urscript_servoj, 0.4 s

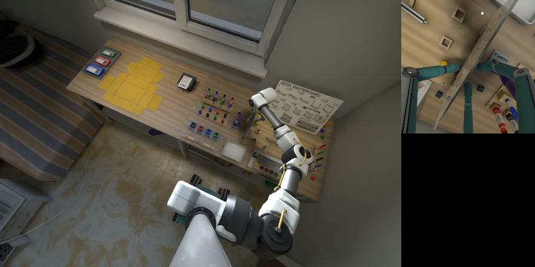R joints 65 17 -81 67 67 -82 -40, 668 -80 136, 0 0 -100, 0 100 0, 38, tips 0 -25 199, 22 12 199, -22 13 200. Torso joints 502. Base. Camera 29 19 1255, 33 16 -93, 42 -91 0
servoj([1.1355, 0.2974, -1.4114, 1.1720, 1.1754, -1.4313, -0.6996])
rq_move(200)
set_thumb([0.000, -0.025, 0.199])
set_index([0.022, 0.012, 0.199])
set_middle([-0.022, 0.013, 0.200])
set_torso([0.502])
set_base([0.000, 0.000, 0.0000])

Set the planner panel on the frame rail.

servoj([1.1319, 0.2962, -1.4127, 1.1689, 1.1721, -1.4267, -0.6995])
rq_move(205)
set_thumb([0.000, -0.020, 0.200])
set_index([0.017, 0.009, 0.199])
set_middle([-0.017, 0.010, 0.200])
set_base([0.000, 0.000, -0.0001])
